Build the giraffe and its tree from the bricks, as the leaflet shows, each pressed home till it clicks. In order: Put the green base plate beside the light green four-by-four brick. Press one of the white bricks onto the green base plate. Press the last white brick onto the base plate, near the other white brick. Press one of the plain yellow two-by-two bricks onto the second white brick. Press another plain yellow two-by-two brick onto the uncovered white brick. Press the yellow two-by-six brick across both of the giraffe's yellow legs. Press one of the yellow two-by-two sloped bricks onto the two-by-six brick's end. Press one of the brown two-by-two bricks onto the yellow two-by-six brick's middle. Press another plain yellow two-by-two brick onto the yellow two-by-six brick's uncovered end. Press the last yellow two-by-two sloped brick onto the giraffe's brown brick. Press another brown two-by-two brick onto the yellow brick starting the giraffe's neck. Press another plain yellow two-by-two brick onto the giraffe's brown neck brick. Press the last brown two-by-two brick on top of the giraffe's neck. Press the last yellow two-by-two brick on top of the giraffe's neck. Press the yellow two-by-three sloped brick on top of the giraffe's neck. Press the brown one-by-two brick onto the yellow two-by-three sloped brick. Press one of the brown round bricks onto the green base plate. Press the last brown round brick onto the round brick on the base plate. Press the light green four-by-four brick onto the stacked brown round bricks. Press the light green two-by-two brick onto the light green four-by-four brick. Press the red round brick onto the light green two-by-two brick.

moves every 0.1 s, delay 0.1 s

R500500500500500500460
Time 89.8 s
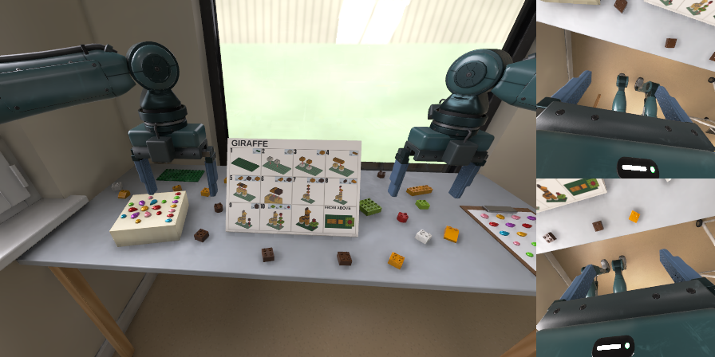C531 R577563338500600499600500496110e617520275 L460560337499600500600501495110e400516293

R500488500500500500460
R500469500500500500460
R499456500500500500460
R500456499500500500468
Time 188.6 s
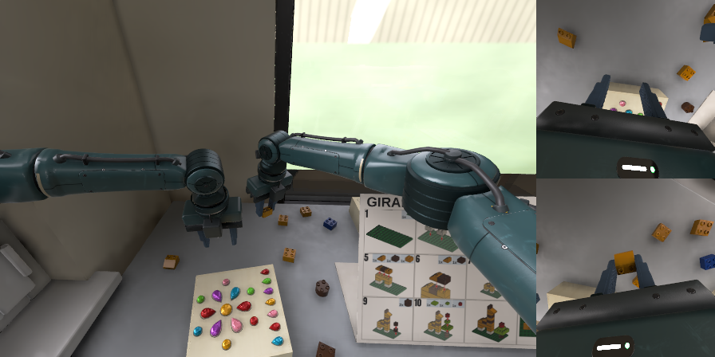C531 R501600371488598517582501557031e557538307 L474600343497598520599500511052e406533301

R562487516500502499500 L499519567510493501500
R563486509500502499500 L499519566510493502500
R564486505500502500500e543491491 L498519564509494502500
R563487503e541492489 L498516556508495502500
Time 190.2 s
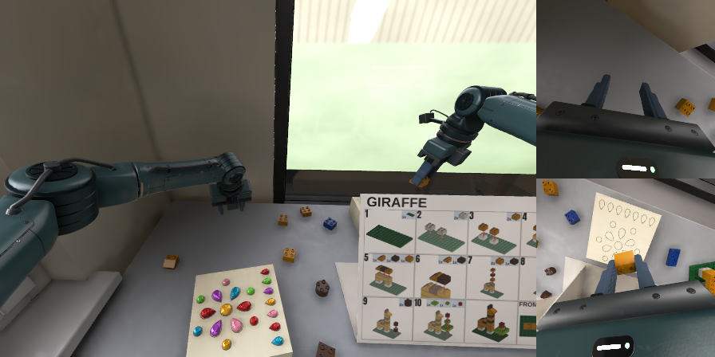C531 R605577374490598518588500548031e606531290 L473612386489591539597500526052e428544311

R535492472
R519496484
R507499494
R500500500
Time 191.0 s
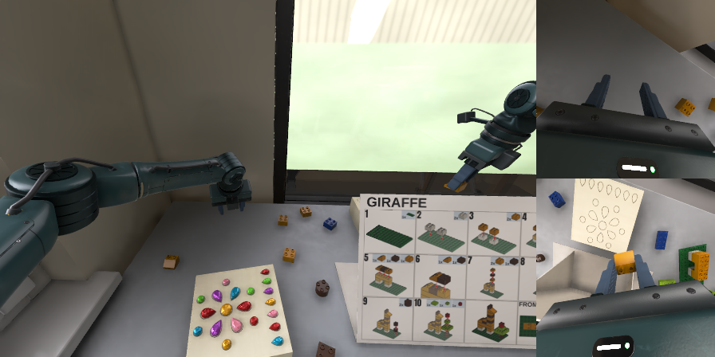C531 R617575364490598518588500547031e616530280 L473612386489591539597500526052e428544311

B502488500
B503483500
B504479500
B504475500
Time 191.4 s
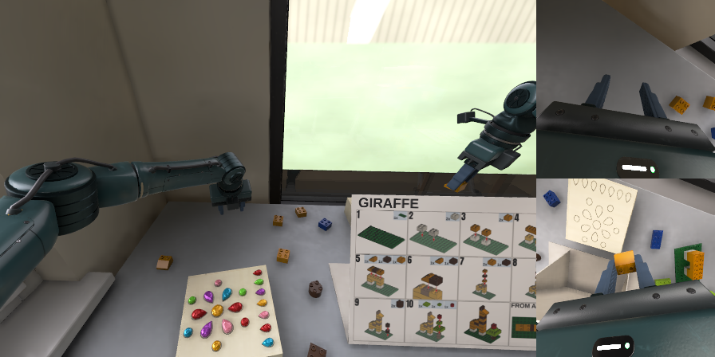C531 R617575365490598518588500547031e615530280 L473612386489591539597500526052e427544311

B505471500
B505468500
B506465500
B506464500
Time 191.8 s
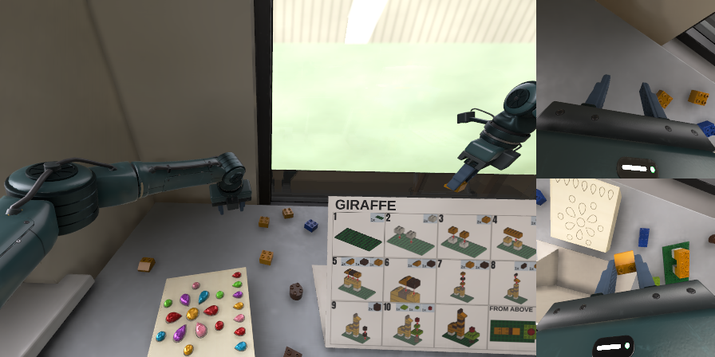C531 R617575364490598518588500547031e615530279 L473612386489591539597500526052e427544311

B506463500
B506462500
B507461500
B507462500
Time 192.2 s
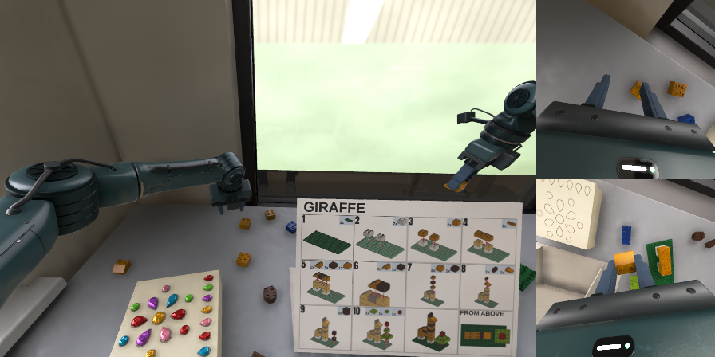C531 R617574365490598518588500547031e614530280 L473612386489591539597500526052e426544311

B506464500
B506465500
B505468500
B505471500
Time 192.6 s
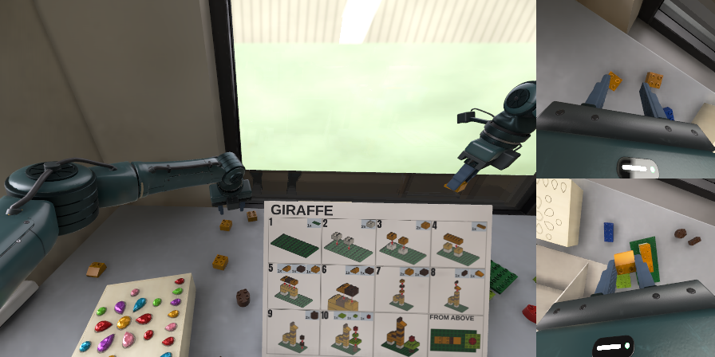C531 R617574365490598518588500547031e615530280 L473612386489591539597500526052e427544311

B504475500
B504479500
B503483500
B502488500
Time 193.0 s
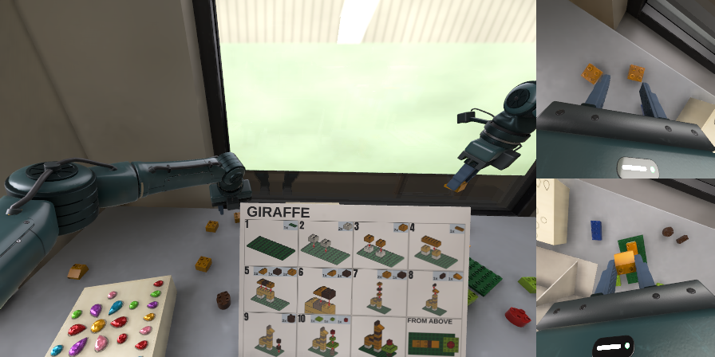C531 R617575365490598518588500547031e615530280 L473612386489591539597500526052e427544311

B501493500
hold
hold
R499516500
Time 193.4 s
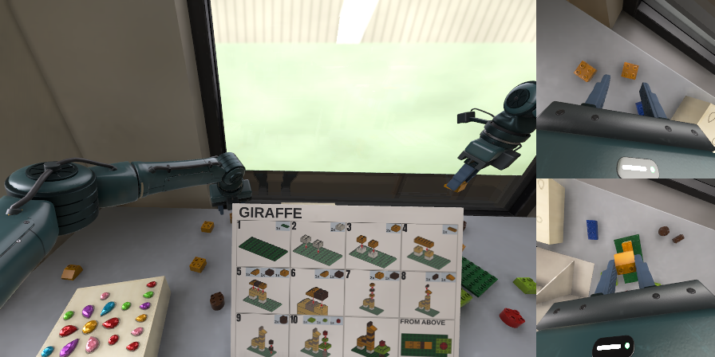C531 R617575365490598518588500547031e616530280 L473612386489591539597500526052e428544311

R500533500
R501548501
R500550501
R499545500
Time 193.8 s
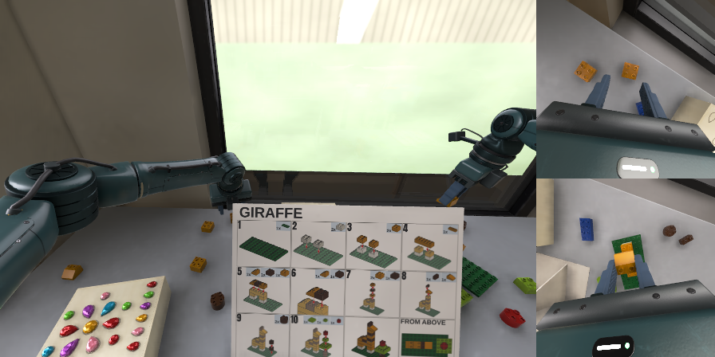C531 R617589365490598518588500547031e618535279 L473612386489591539597500526052e428544311

R500536500e500510502
R500520500e500505501
hold
R500500500
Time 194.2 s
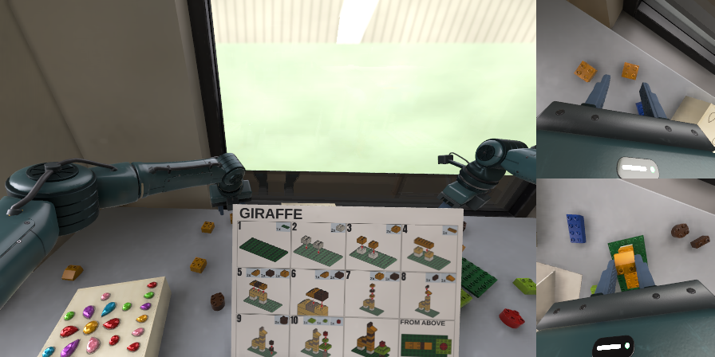C531 R617602365490598518588500547031e618541280 L473612386489591539597500526052e428544311

hold
R500501500
R500508500
R501516500
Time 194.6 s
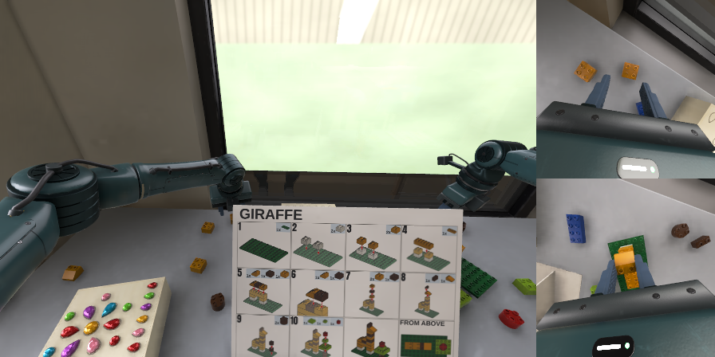C531 R617603365490598519588500547031e618542280 L473613386489591539597500526052e429545311

R501518501
R500514501
R499509500
R500507500
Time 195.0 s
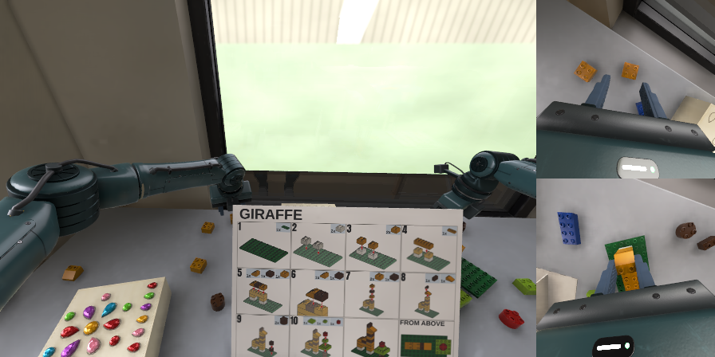C531 R617610365490598518588500547031e617545280 L473613386489591539597500526052e429545311

R500509500
R500512500
R500514499
R500516499
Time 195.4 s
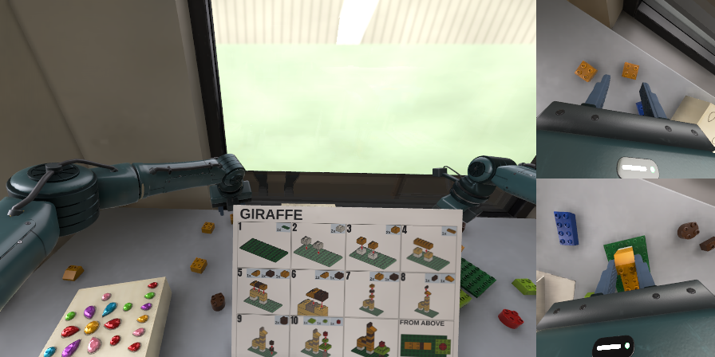C531 R617612365490598519588500547031e618546281 L473612386489591539597500526052e429545311

R500516499
R500515499
R500508499
R500502499
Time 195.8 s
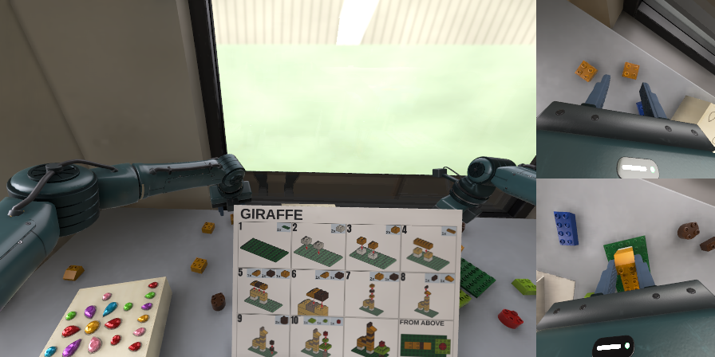C531 R618612366490598520588500547031e618546281 L473613386489591539597500526052e429545312

R500501499
hold
hold
hold
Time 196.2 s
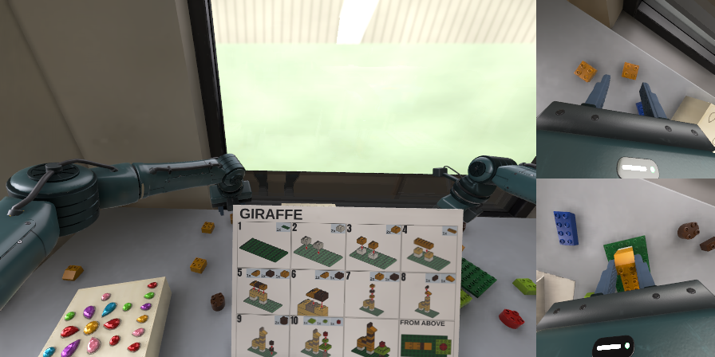C531 R617612365490598519588500547031e618546280 L473612386489591539597500526052e429545311

R500500500499500500521
hold
hold
hold
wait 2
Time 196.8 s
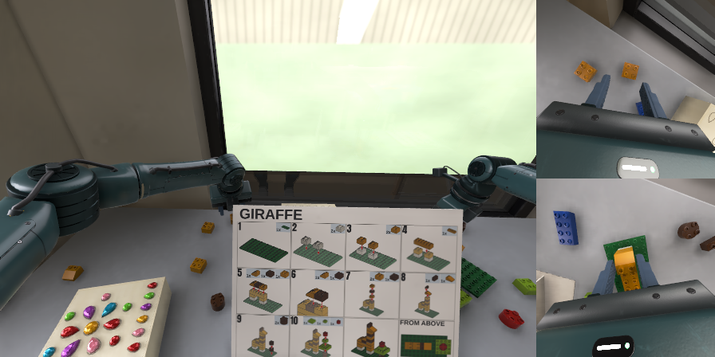C531 R617612365490598519588500547041e617546280 L473613386489591539597500526052e429544311

hold
R500500500
R500498500
R500485500
R499473497500499499500e505485495 Le500500501
